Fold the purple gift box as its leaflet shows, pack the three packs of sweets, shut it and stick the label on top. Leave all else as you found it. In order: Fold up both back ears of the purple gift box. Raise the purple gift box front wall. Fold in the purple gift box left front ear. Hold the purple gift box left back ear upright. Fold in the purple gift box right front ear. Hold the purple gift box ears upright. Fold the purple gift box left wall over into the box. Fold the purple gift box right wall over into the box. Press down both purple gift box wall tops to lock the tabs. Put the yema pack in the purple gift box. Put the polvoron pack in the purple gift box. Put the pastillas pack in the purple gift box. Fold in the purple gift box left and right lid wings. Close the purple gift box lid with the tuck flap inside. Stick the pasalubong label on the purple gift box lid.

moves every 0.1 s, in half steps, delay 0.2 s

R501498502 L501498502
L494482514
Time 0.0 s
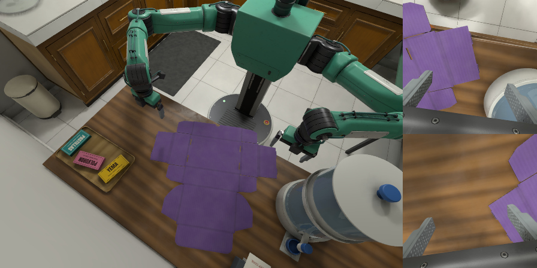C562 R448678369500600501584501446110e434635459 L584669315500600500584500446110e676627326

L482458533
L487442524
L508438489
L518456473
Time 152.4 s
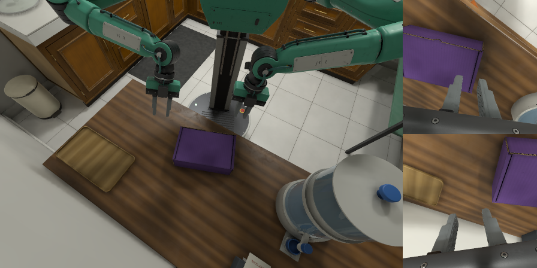C562 R463649344480584450597525504037e393591415 L540644347483596478598514484002e638565352

L518468529494500510500e531488518
R499496498
L498500501
hold
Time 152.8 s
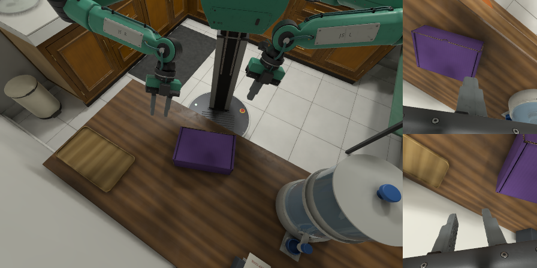C562 R463645341477581445594534510037e394589413 L545636354475593472596521483000e648562357

hold
R503496505
R503496505 L504498503
hold
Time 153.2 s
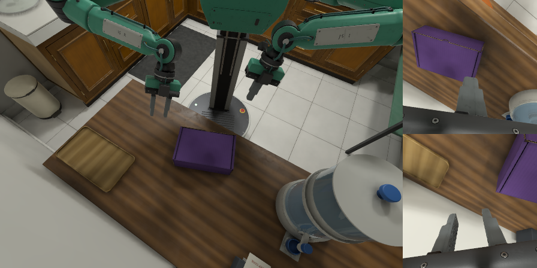C562 R463645341477581445594534510037e394589413 L545636354475593473596521483000e648562357

hold
R501498502
L502498504
hold
B501507498
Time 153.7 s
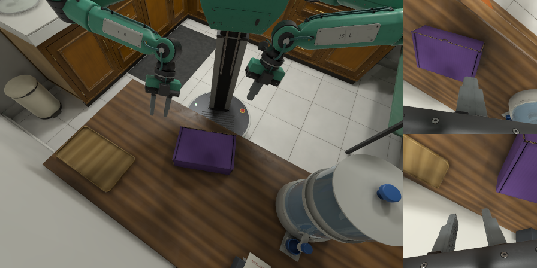C562 R463645341477581445594533510037e394589413 L545636354475593473596521483000e648562357

B503520494
B504535489
B506547486
B507556484
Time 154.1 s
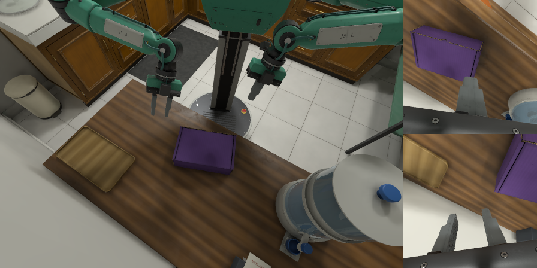C562 R466645341477581446594533508037e400589413 L549636352475593473596521482000e654562354

B508560482
B509563481
B509561481
B508554483
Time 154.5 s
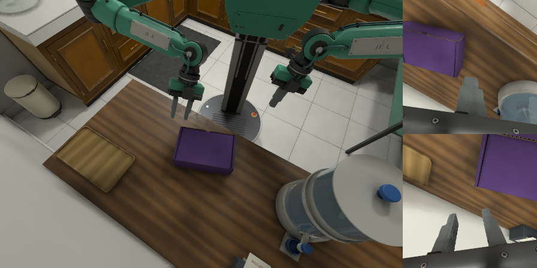C562 R486645338473581447594534504037e421589414 L568636345473593475595521477000e671562341

B506545486
B504534490
B502520494
hold
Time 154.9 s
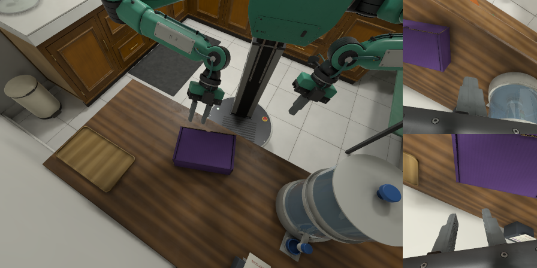C562 R499645334471581448594534500037e437589414 L582636338472593476594522473000e684562330

hold
hold
hold
hold
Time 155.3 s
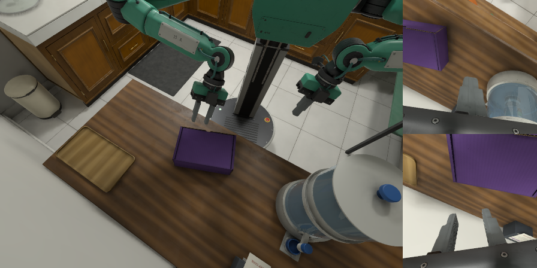C562 R499645335471581448594533499037e439589414 L582636338472593476594521472000e685562329

hold
R503506501e501508497 L503506501e500510500
R499520503e501522497 L499520503e500524500
R499536503e502540499 L499536503e500540500
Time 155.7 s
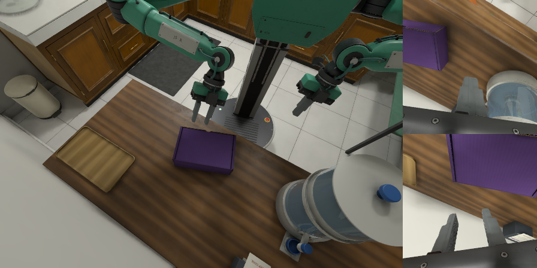C562 R500645334471581448594534500037e439590414 L583637337472593476594521473000e685563329

R501548502e502548499 L501548502e499548498
R501554502e501550497 L501554502e498552496
R504550503e501548497 L502550504e499550498
R502546504e501550497 L502548504e499550498
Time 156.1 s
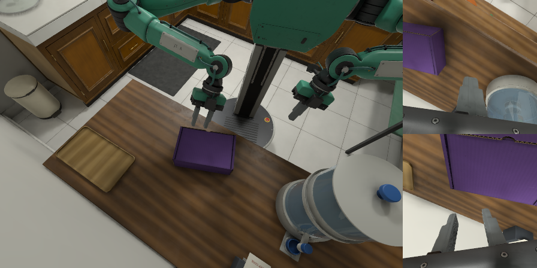C562 R499655334471581448594533499037e439599414 L582646337472593476594521473000e685572329

R501540502e501544497 L501540502e500544500
R501542502e501546497 L501542502e500546500
R503538501e501544497 L501538502e501544502
R503526501e501536497 L503528501e503536501
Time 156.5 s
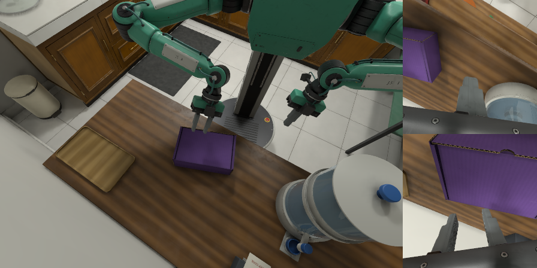C562 R499665335471581448594534499037e439608414 L582656338472593476594521473000e685581329

hold
L502500504
hold
hold
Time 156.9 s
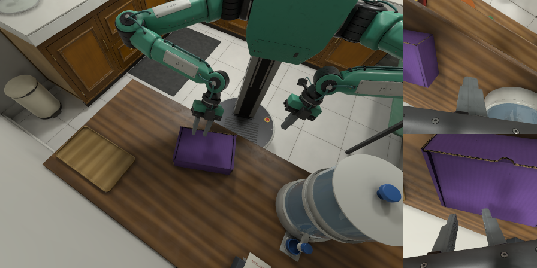C562 R500668334471581448594533499037e439613414 L582659338472593476594521473000e685586329

hold
R520500464497490508500
R541502427493482519500
R551502407492476524500
